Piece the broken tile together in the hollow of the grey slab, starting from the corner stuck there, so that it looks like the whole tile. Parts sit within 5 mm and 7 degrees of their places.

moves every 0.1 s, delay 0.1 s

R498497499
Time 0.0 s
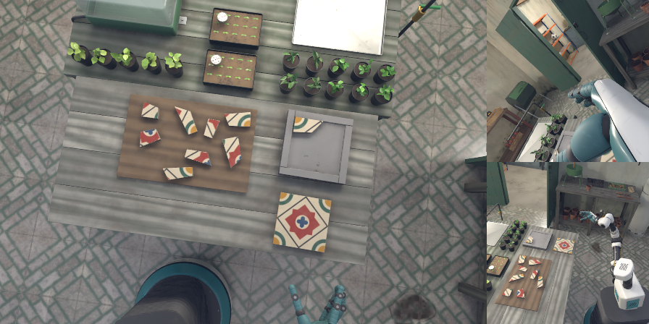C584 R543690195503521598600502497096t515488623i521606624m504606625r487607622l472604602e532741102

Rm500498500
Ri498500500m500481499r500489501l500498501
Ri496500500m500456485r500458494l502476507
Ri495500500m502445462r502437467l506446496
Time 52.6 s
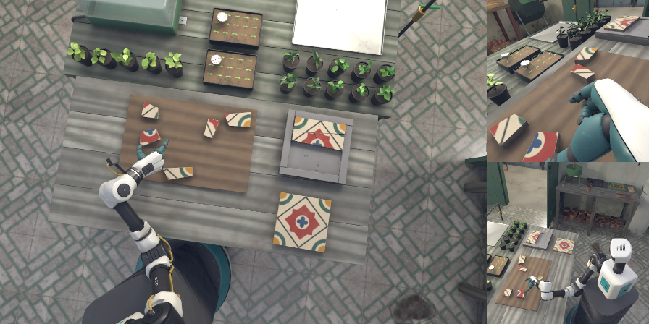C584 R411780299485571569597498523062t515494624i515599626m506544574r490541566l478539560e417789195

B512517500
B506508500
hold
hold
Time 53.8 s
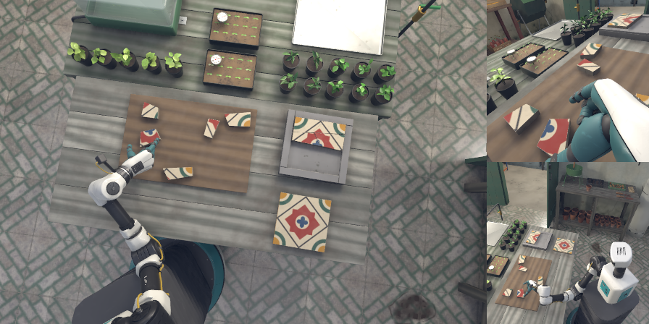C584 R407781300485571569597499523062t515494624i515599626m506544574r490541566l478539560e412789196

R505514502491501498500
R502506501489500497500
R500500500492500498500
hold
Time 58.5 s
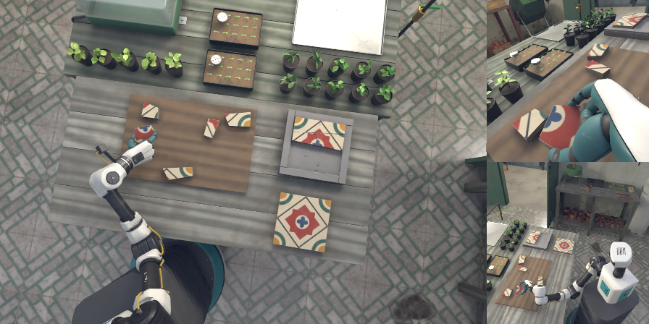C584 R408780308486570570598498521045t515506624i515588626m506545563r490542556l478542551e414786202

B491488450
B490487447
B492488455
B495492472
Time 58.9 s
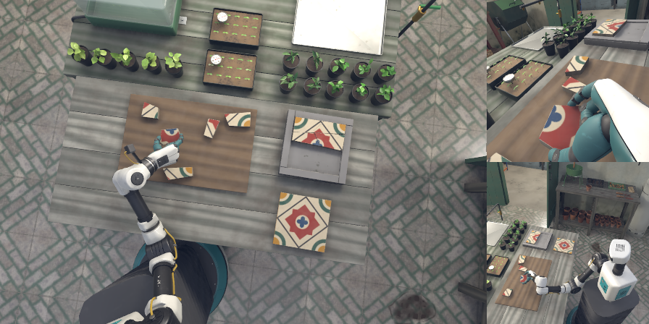C584 R439780304496570571600499507045t515506624i515588626m506545563r490542556l478542551e430786199

hold
hold
hold
hold
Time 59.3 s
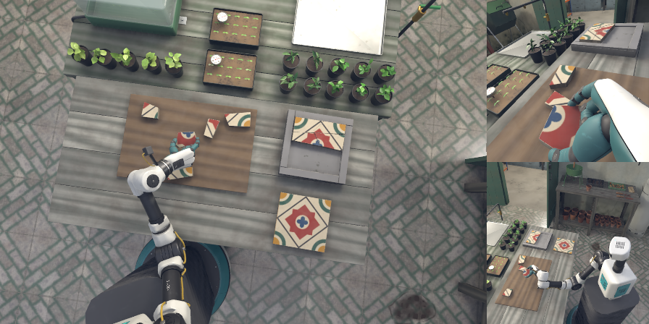C584 R445780303498570572600498504045t515506624i515588626m506545563r490542556l478542551e432786198

hold
hold
hold
hold
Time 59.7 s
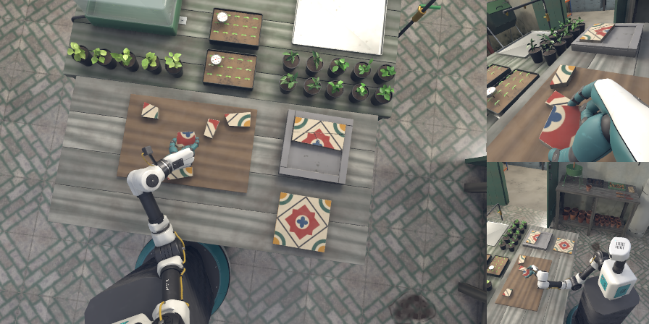C584 R446780303498570572600498504045t515506624i515588626m506545563r490542556l478542551e432786198

R510497498500501500500
R524497497499501500500
R542498495499502500500
R553498494498503500500
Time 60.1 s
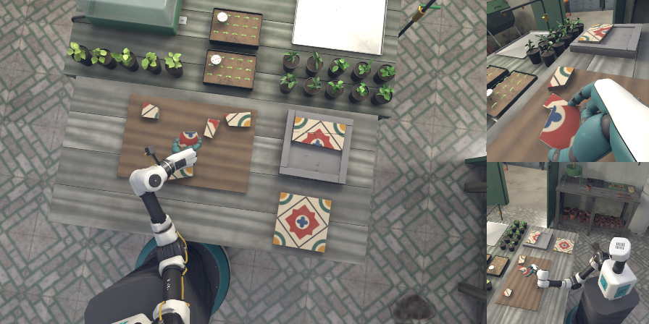C584 R452780302499570571600499503045t515506624i515588626m506545563r490542556l478542551e440787199

R560497493498504500500
R562496493498504500500
R563497493498503500500
R564497493498503499500
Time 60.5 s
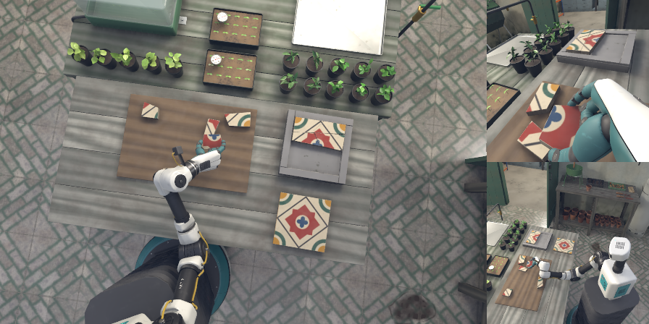C584 R476780300502572569600499498045t515506624i515588626m506545563r490542556l478542551e464786198

R564497493497504499500
R563497493497504500500t503520498r499501500
R563496493498504500500
R563496493498504500500
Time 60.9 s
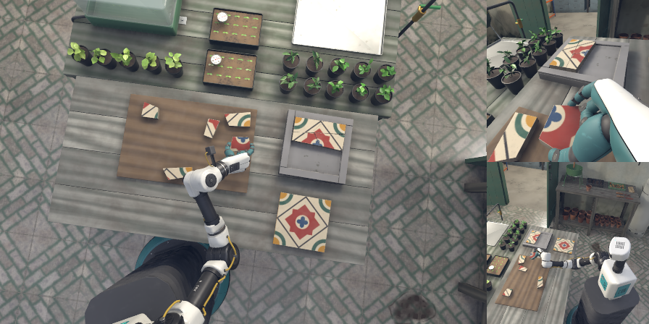C584 R500780298505574567600499494045t515506624i515588626m506545563r490542556l478542551e484781196

R564497493498504500500
R564497494498504500500
R564496493498503500500
R564496493498503500500
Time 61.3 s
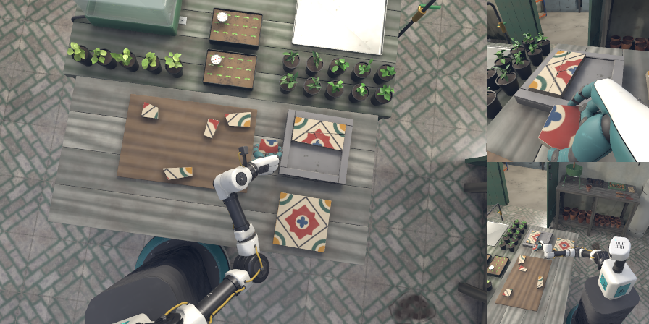C584 R526780295508576564599499489045t516506624i515588626m506545563r490543556l478542551e508765189

R564496493497504500500t500520499
R563497493497504500500
R558499493498503500500
R551502493499503500500
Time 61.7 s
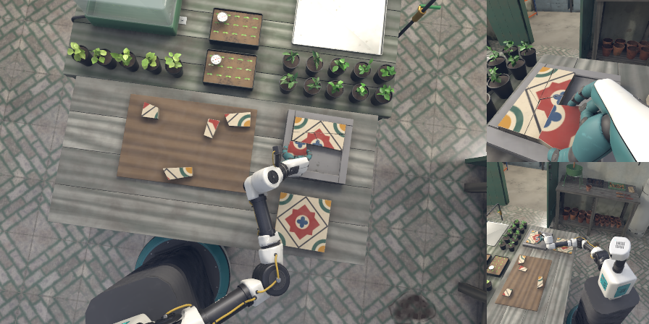C584 R555780293511579561599499484045t515506624i515588626m506545563r490543556l478542551e522743186

R532509495499502500500
R513515497
R501511498
R498503498
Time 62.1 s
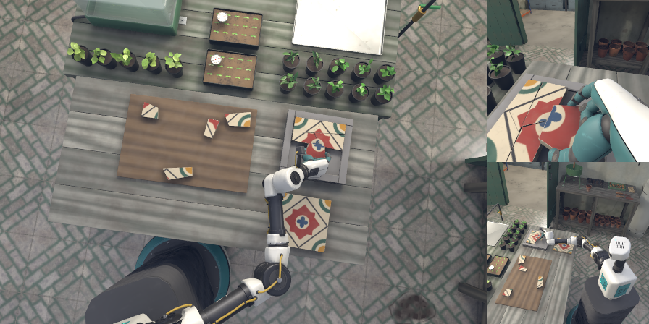C584 R567785291512580559598499482045t515506624i515588626m506545563r490543556l478542551e519748187

hold
hold
hold
hold
R499497497
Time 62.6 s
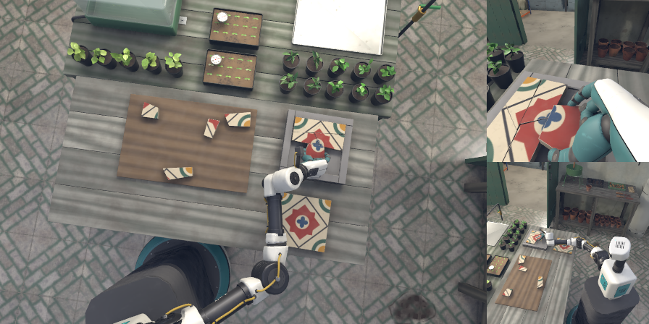C584 R567786291512580559598499482045t515506624i515588626m506545563r490543556l478542551e519748187

hold
hold
R499497498
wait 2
R499498498
R499501497
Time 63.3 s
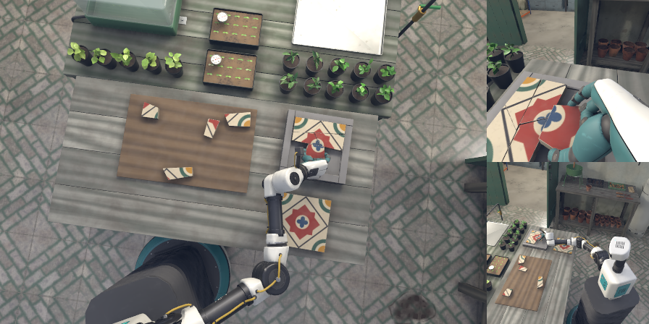C584 R567786291512580559598499482045t515506624i515588626m506545563r490543556l478542551e519748187

R500503497
R500504497
R500503499
R499503500
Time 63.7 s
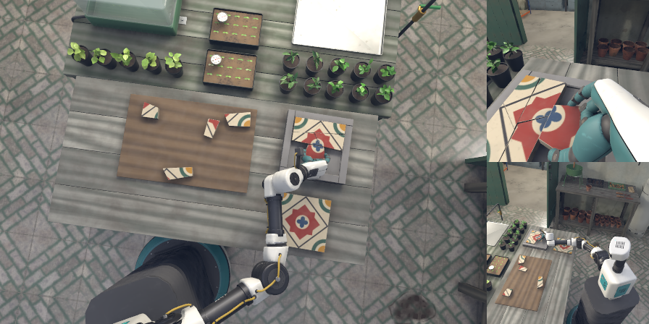C584 R567788291512580559598499482045t515506624i515588626m506545563r490543556l478542551e518750187

R499502501
R499502500
R499502500
R499503499
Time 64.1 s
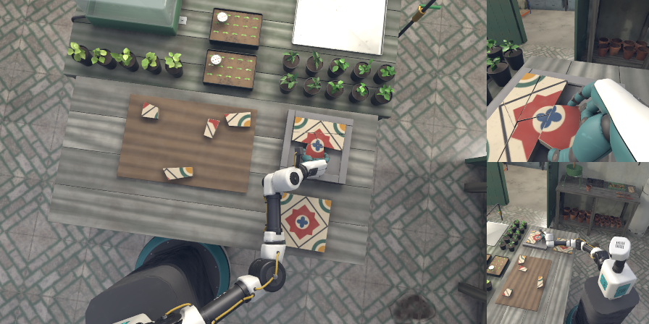C584 R567790292512580559598499482045t515506624i515588626m506545563r490543556l478542551e516753188

R499502499
R499503498t501518499i501484499
Rt500507500i500493500
Rt500499500i500501500
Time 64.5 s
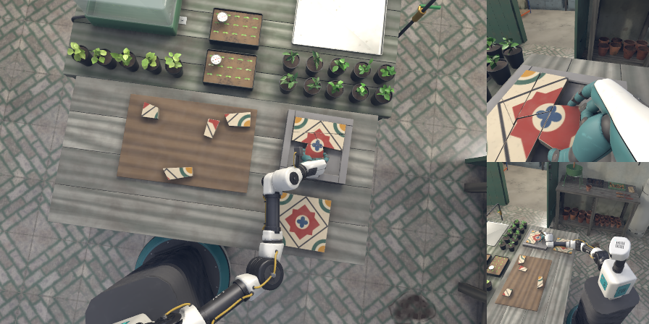C584 R567792292512580559598499482046t515506624i515589625m506545563r490543556l478542551e515754189

Rt500497500i500502500
Rt500495500i500504500
Rt500493500i500506500m500499504r500498503l500499503
Rt500495500m500499506r500497504
Ri501501500m500500506r500498507l501498506
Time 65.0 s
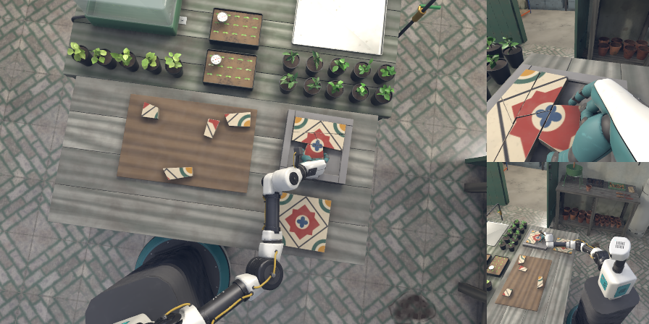C584 R567792292512579559598499482055t515499624i514595625m506544565r490542558l478541552e515754189

Rm500500506
Rm500500505r500500504l500500503
Rm500499504l500500502
Rr500500502
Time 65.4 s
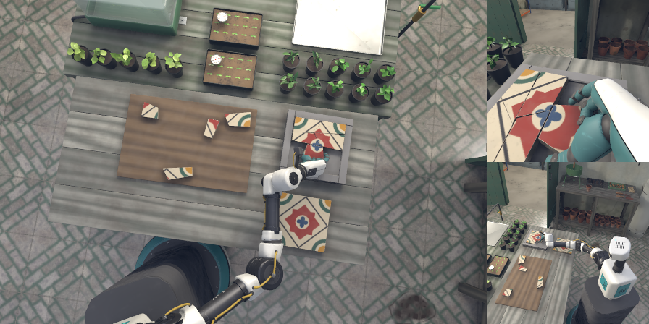C584 R567792292512579559598499482056t515498624i515595625m506544573r490540564l478540558e515754189

Rm500500501
Rl501500501
R500493498
R500482498
R494472500500498500500t500506500i500495500
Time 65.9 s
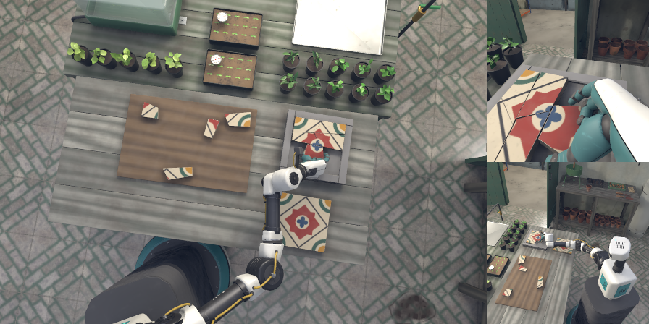C584 R568790292512579559598499482056t515498624i515595625m506543574r490540566l479539559e516753188

R479468504501494501500
R462473507501489501500t500505500i500495500
R446484511501485500500t500505500i500495500
R437494513502482500500t500501500i500499500
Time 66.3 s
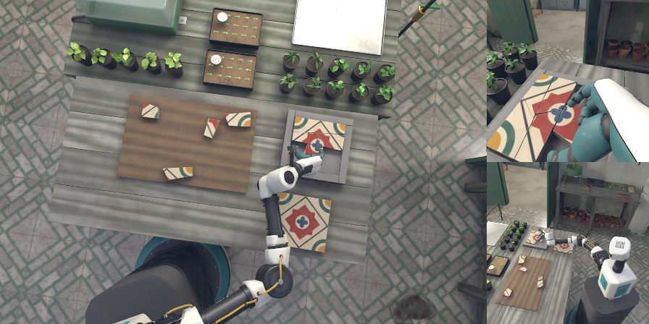C584 R554780295504579562600499495046t515504624i515588625m506544574r490540566l479539559e522742185

R434499515502481501500
R434499516502481501500
R433499517503481501500
R434498516503481500500
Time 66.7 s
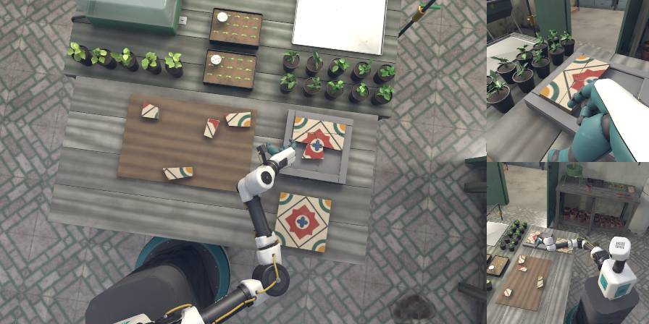C584 R527780302487577563598500521046t515505624i515589625m506544574r490540566l479539559e517753186

R435498516503481500500
R434498516503481501500
R433498517503481501500
R434498517502481501500
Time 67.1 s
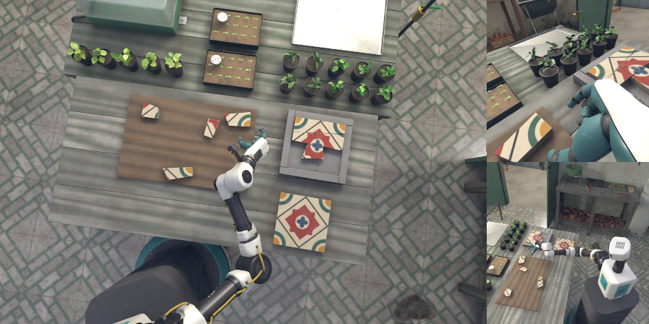C584 R499780310470574560589499546046t515505624i515589625m506544574r490540566l479539559e503769192

R435499517502481501500
R435499516502481502500
R434499516502481502500
R434498516502481502500
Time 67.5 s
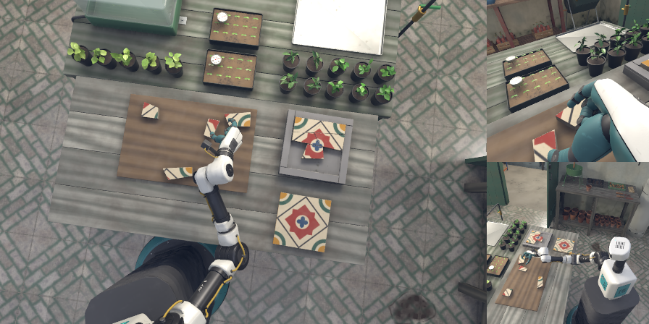C584 R472780317454572551574499568046t515505624i515589625m506544574r490540566l479539559e484777200

R434498517502481502500
R434498517502481502500
R435498517502482502500
R435498517502482502500
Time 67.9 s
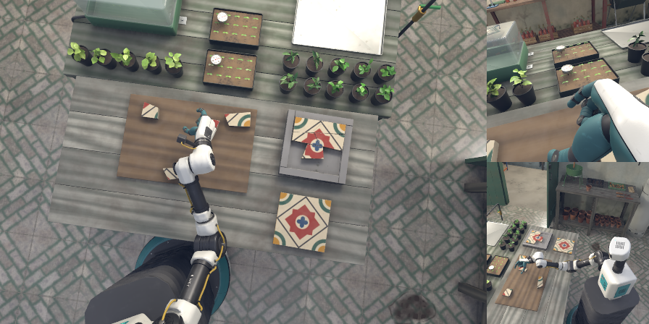C584 R445780324440570539553499585046t515505624i515589625m506544574r490540566l479539559e465778209

R434498517502481502500
R437500516500482500500
R446505513498485495500
R459510509497489490500
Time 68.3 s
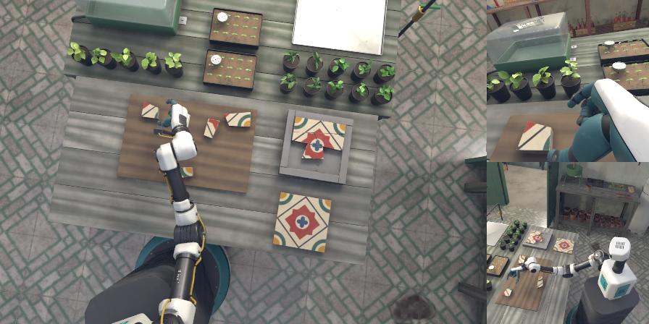C584 R420781331433570523531499595046t515505624i515589625m506544574r490540566l479539559e448771218

R478512504497495488500
R492510501497499489500
hold
R501500498
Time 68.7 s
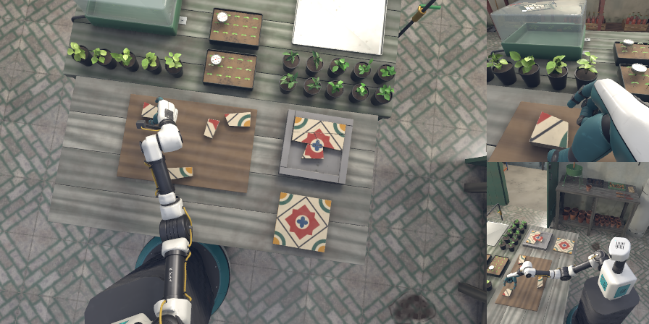C584 R414786332442580517526499597046t515505624i515589625m506544574r490540566l479539559e441767221

hold
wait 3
R499498499
R499498500
hold
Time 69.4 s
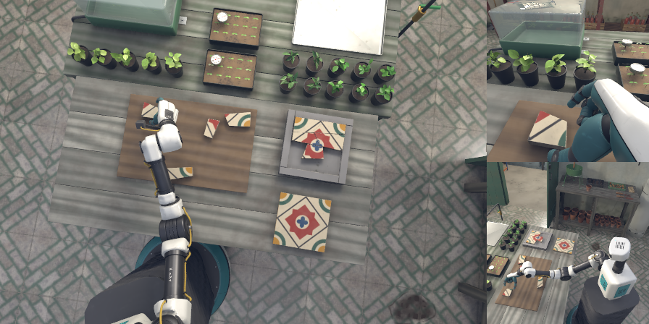C584 R414786332442580517526499596046t515505624i515589625m506544574r490540566l479539559e441767221

R500498499
hold
R500499498500500499500
R499499499
R493503501
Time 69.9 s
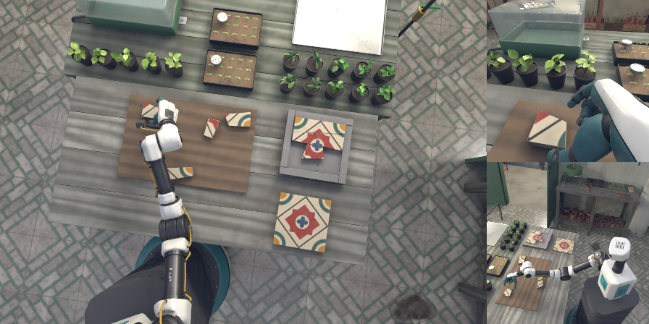C584 R415787332443580517526499596046t515505624i515589625m506544574r490540566l479539559e441767221

R485508504
R481514505
R482516505
R488516502
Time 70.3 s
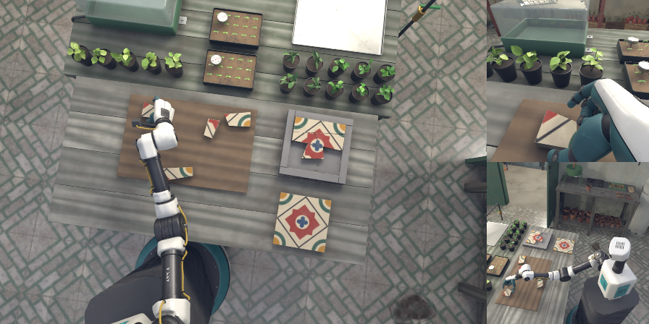C584 R408792335443580516526499596046t515505624i515589625m506544574r490540566l479539559e436764223

R494513500501501500500
R499507499
R500503498
hold
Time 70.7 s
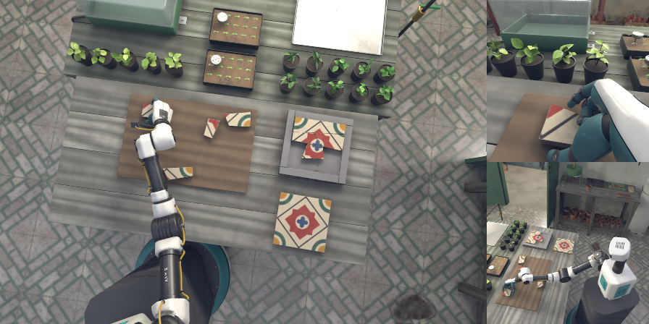C584 R407796335443580517527498596046t515505624i515589625m506544574r490540566l479539559e435764222

Rt500504500i500496500
Rt500505500i500495500
Rt500505500i500495500
Rt500504500i500495500
Rt500504500i500495500
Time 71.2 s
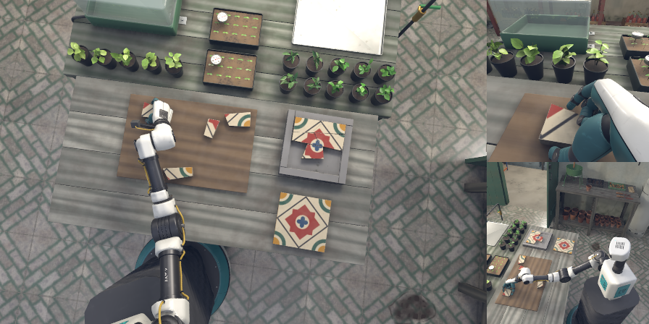C584 R407796335443580517527498596039t515509624i515583625m506544574r490540566l479539559e435764222

Rt500504500i500495500
Rt500503500i500495500
Rt500504500i500499500
Rt500499500
Rt500506500i500494500
Rt501513498i501486498m500500497r500500497l500500498
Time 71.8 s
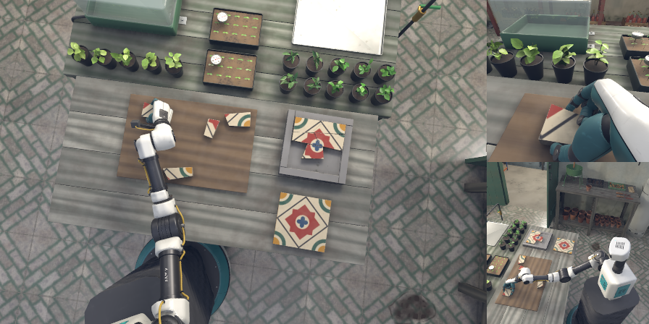C584 R407796335443580518527498596031t515514624i515578626m506544573r490540565l479539559e435764222

Rt501519497i502481496
Rm500500497r500500497l501500497
Rt501520497i502480496m500500497r500500497
Rm500500497l501501498
Rm500500497r500500497l500500498
hold
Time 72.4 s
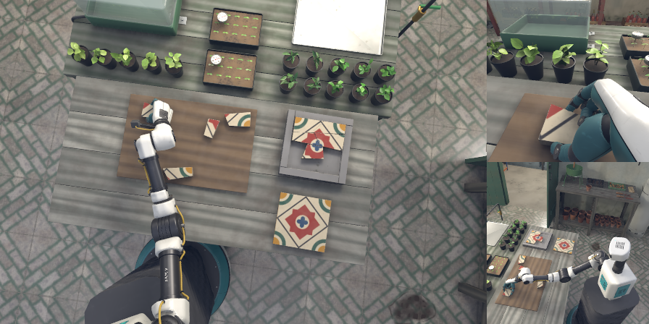C584 R407796335443580517527498596030t515515624i515577625m506544568r490540561l479540555e435764222

Rm500500497r500501497l500500498
R499493499
R500483498501500501500m500500497r500501498l500501498
R502470498502500505500
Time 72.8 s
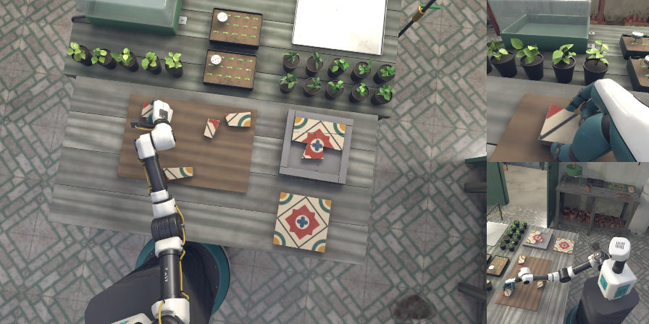C584 R407794335442580518527498596030t515515624i515577625m506544565r490541558l478540553e435764222

R508461496504501513500m500501498r500501498l500501498
R520461493505505517500
R540474486504512512500
R556488481502518505500
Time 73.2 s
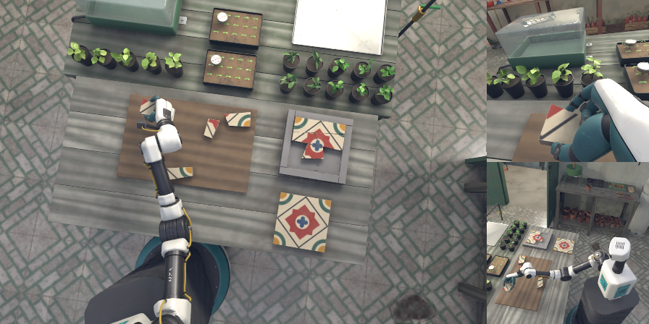C584 R415781333431568527535498594031t515515624i515577625m506545563r490542556l478541551e444771218

R563496479500521502500
R563497479500521501500
R564498479500521500500
R564498479500521499500
